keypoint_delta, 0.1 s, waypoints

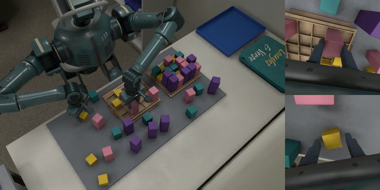R -285 1027 528, 0 100 -1, -40 0 -92, 57. L -37 966 554, 0 100 1, -79 1 -62, 37. Base. Camera 1075, 1 85 53, 100 -1 0

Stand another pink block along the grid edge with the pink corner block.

R500506500500500500500500500 L501504500527500522469501477 B500500500
